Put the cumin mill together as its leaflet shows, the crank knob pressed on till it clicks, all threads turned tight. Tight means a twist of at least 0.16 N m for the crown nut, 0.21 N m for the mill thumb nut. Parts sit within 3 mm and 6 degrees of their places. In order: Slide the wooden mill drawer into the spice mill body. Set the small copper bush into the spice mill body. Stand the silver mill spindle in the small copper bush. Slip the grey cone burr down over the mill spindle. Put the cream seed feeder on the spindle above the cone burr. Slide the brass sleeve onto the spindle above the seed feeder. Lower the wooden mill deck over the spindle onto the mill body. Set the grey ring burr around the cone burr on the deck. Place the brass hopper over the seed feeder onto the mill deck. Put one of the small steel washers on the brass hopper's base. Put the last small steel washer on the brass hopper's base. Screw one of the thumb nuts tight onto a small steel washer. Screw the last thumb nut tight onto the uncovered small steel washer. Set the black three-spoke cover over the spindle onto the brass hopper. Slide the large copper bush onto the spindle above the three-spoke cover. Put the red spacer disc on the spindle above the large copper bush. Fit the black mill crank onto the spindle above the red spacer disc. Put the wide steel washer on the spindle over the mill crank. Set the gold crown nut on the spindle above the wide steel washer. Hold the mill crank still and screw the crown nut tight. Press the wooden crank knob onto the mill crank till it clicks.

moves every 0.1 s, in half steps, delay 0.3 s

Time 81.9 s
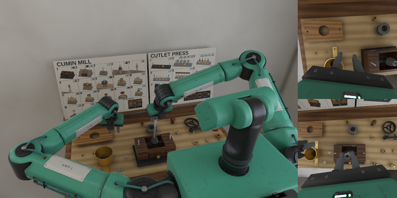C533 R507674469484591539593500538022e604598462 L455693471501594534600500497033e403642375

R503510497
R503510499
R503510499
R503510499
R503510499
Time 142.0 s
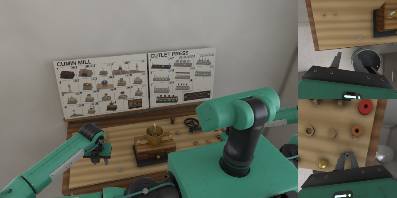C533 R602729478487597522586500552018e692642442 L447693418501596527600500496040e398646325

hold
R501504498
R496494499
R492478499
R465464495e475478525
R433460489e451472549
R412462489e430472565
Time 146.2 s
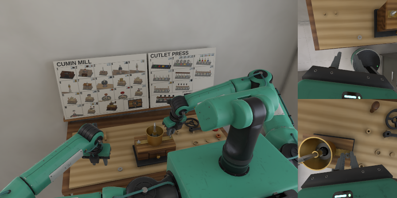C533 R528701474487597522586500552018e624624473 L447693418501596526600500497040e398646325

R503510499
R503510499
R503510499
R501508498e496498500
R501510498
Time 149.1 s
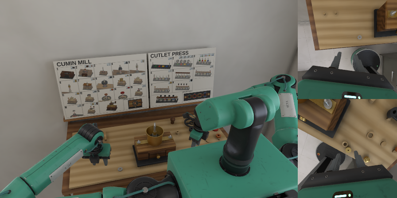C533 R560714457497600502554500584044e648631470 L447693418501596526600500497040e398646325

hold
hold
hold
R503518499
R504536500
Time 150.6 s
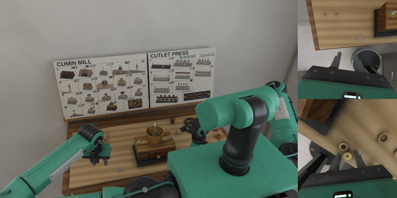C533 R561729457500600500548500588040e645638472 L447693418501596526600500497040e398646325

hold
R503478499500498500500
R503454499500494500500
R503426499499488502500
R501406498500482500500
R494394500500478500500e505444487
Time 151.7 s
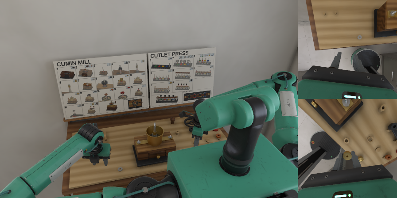C533 R557698457500600500528500596027e646621468 L447693418501596526600500497040e398646325

R406450511500476500500
R404452510500476500500
R404454510501476503500e406484500
R404454510501478503500e408484494
R404452510500478500500
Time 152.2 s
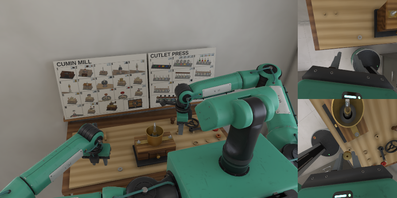C533 R533683460501600499505501600027e624615471 L447693418501597526600500497040e398646325

R404454510500476500500
R402456509501474503500
R404468510501474503500
R412504511501470503500
R426544508502466501500
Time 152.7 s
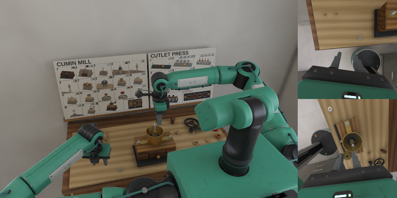C533 R506671464501600499483501599027e599612468 L447693418501597526600500497040e398646325

R457580505502468501500
R484598502501474503500
R502600501501478503500
R504588500499482502500e493544508
R503566497500488500500e492530503
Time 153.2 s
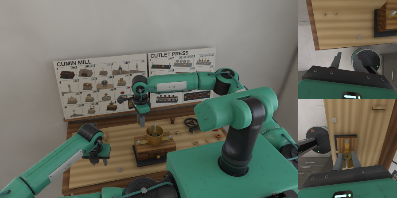C533 R490684466501600500457501590027e583622467 L446693418501597526600500497040e398646325

R501542496500492500500e495524502
R503518497
R504504500
hold
hold
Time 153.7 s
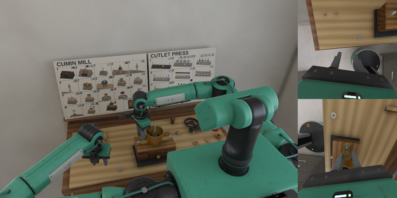C533 R490700466500600499448501585027e582629468 L447693418501596526600500497040e398646325

hold
R498498495
R494500493
R493500491502500501500
R494500493
R494498493
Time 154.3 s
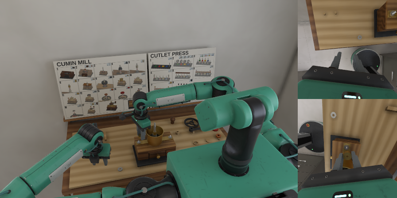C533 R489700465500600499448501585027e581630468 L447693418501596526600500497040e398646325

R494500493
R496502494
R500506496
R501510498
R503510499
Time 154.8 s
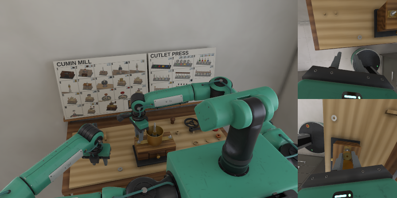C533 R487700464500600500448500585027e579631467 L447693418501596526600500497040e398646325

R503510499
R503510499
R503510499
R503508499
R503506497
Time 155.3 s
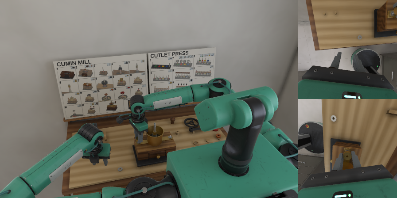C533 R487703464500600500448500585027e579632467 L447693418501596526600500497040e398646325

R501502498
hold
hold
R503498499
hold
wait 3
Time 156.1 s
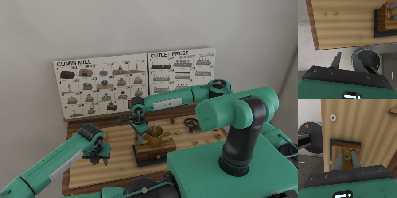C533 R487705464500600500448500585027e579633467 L447693418501596526600500497040e398646325

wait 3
R503498499500500500507
hold
R503498499500510500500
R503500499500550500500
R501502498500590500500
R501502498502608501500
R501502498502610501500
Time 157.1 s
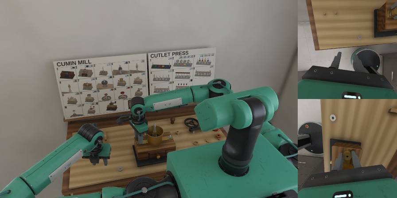C533 R487705464500600500454500589027e578633467 L447693418501596526600500497040e398646325

R501502498499612502500
R503502499499612502500
R503502499500612500500
R503502499500610500500e488482491
R503500499500610500500
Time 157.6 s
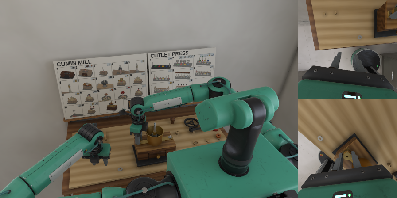C533 R487705464500600500549500587027e578629467 L447693418501596526600500497040e398646325

R503500499500612500500
R503500499500612500500
R503500499500610500500
R503500499500610500500
R503500499500612500500
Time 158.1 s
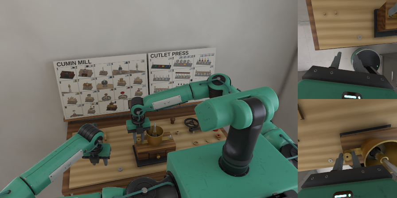C533 R487705464500600500600500504027e576624465 L447693418501596526600500497040e398646325

R503500499500612500500
R503500499500602500500
R503500499500562500500
hold
hold
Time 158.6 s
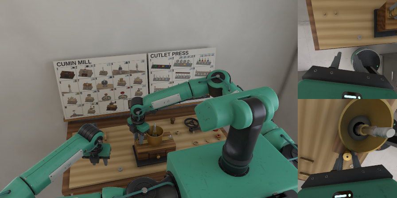C533 R487705464500600500556500417027e574618462 L447693418501596526600500497040e398646325

R503498499500500500500
hold
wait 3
R503498499500500500510
R503498499500500500509
hold
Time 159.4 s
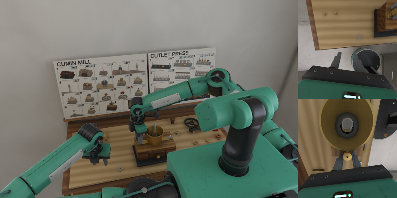C533 R487705464500600500540500408027e574618462 L447693418501596526600500497040e398646325

hold
R503498499502478501500
R501498498502436501500
R501498496500404500500
R503498499500392500500
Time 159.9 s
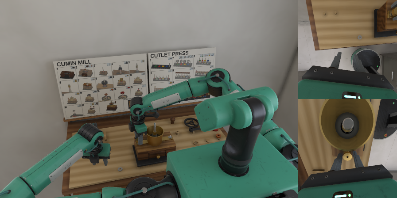C533 R487705464500600500541500409036e574618462 L447693418501596526600500497040e398646325

R504498500500390500500
R503498499500390500500
R503496499500390500500
R503498499500390500500
R503498499500390500500
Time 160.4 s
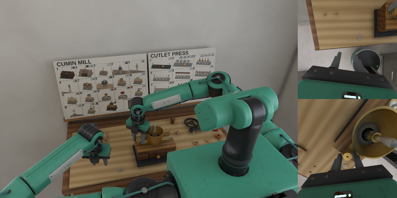C533 R487705464500600500597500475036e576624465 L447693418501596526600500497040e398646325

R503498499500392500500
R503498499500392500500
R503498499502390501500
R503500497500390500500e499512502
R503498499500390500500
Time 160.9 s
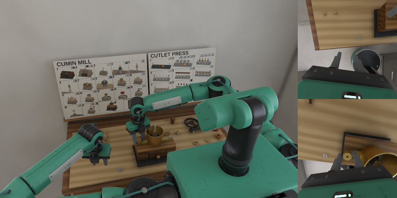C533 R487705464501600500573499569036e578630466 L447693418501596526600500497040e398646325

R501496498500392500500
R503498499500390500500
R503500499500390500500
R503498499500390500500
R503498499500390500500
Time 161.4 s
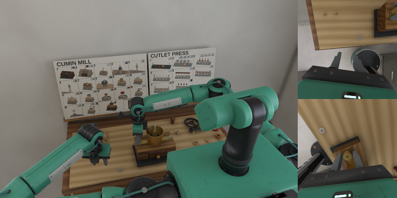C533 R486705464500600501481500598036e578633467 L447693418501596526600500497040e398646325

R503498497500390500500
R503498497500390500500
R503498499500390500500
R503498499500390500500
R503498499500390500500
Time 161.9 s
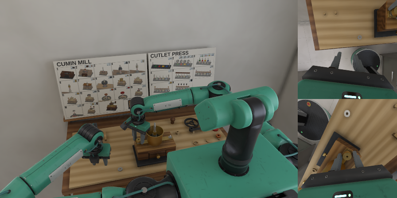C533 R487705464500600500407500536036e579637468 L447693418501596526600500497040e398646325

R503498499500390500500
R503498499500390500500e496506499
R503498499500392500500
R503498499502390501500
R503498499502410501500
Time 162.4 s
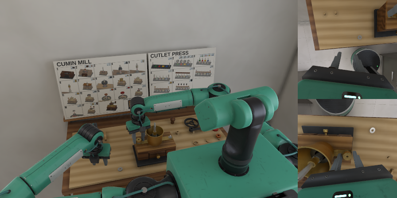C533 R487705464500600500420500440036e579639469 L447693418501596526600500497040e398646325

R503498499500452500500
R503498499500486500489
hold
hold
R503498499
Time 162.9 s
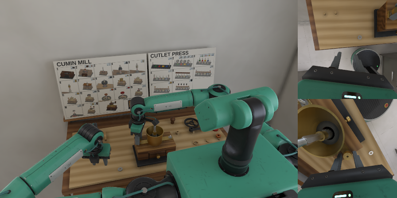C533 R487705464500600500479500402036e579640469 L447693418501596526600500497040e398646325

R503498499500522500500
R503498499500562500497
R503498499500596500500
R503498499500608500500
R503498499500610500500e497486497
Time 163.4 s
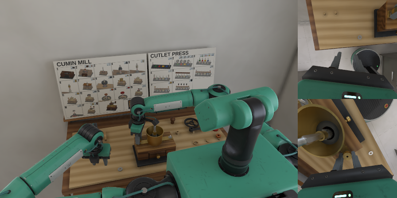C533 R487705464500600500468500405027e579640469 L447693418501596526600500497040e398646325

R503498499500610500500
R503498499500610500500
R503498499500610500500
R503498499500610500500
R503498499500610500500
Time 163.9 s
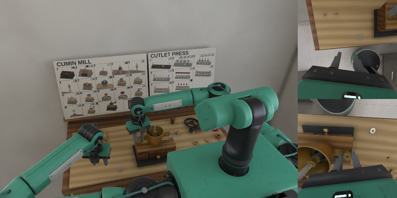C533 R487705464500600500403500475027e579637468 L447693418501596526600500497040e398646325

R503498499502610501500
R503498499502610501500
R501498498499610502500
R501498498499610502500
R503498499500610500500e491484495
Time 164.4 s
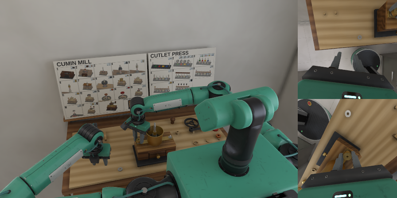C533 R487705464500600501427500568027e579635468 L447693418501596526600500497040e398646325

R503498499500610500500
R503498499502610501500
R503498499502610501500
R503498499500610500500
R503498499500610500500
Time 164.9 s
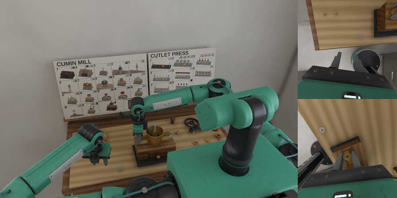C533 R487705464500600500519500598027e578631467 L447693418501596526600500497040e398646325

R503496499502610501500
R503496499502610501500
R503496499500610500500
R503496499500610500500e489478489
R503496499500610500500
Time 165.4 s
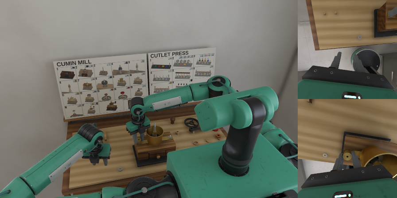C533 R487705464500600500589500545027e577628466 L447693418501597526600500497040e398646325

R503496499502610501500
R503496499502610501500
R503498499500610500500
R503498499500590500500
R503496499500548500500
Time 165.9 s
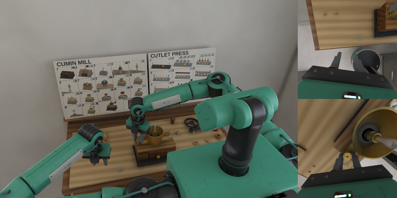C533 R487705464500600501580500440027e575621463 L447693418501597526600500497040e398646325

hold
hold
hold
hold
hold
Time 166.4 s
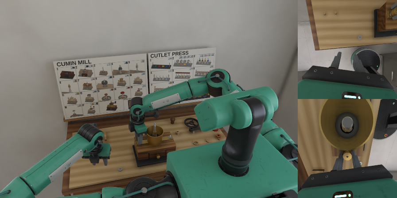C533 R487705464501600500540500409027e574618462 L447693418501597526600500497040e398646325

R503494499
hold
hold
R503494499502500501509
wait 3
R503500499500480500500
R503500497500438500500
R503500497500404500500
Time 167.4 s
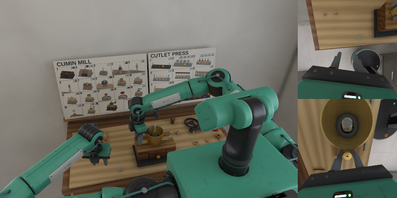C533 R487705464500600501540501409036e575618462 L447693418501596526600500497040e398646325

R503500499500392500500
R503498499500390500500
R503498499500390500500
R503498499500390500500
R503498499500392500500
